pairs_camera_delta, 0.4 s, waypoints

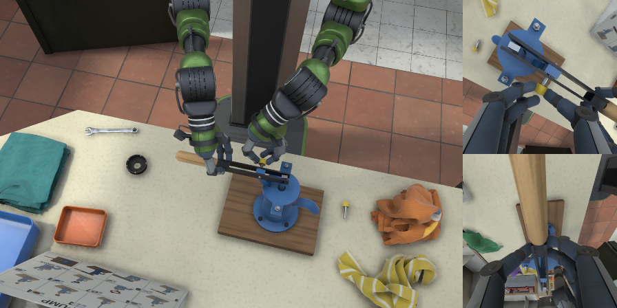R -22 24 1126, 30 53 79, 24 -85 47, 16, tips 0 -17 146, 12 16 146, -12 16 146. L 77 10 1133, -6 62 78, -97 16 -20, 6, tips 0 13 145, 12 -14 145, -12 -6 143. Camera 1277, 1 -46 -89

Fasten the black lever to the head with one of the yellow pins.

R: position x=+0 y=-1 z=-1 rotation rx=+0.0 ry=-0.1 rz=+0.0 grip=-15 thumb thumb_x=+0 thumb_y=+25 thumb_z=-11 index index_x=+0 index_y=-23 index_z=-11 middle middle_x=+0 middle_y=-21 middle_z=-9 | L: position x=-3 y=+11 z=-6 rotation rx=-0.1 ry=+0.0 rz=+0.0 grip=-6 thumb thumb_x=+0 thumb_y=-8 thumb_z=-4 index index_x=+0 index_y=+12 index_z=-5 middle middle_x=+0 middle_y=+1 middle_z=+0
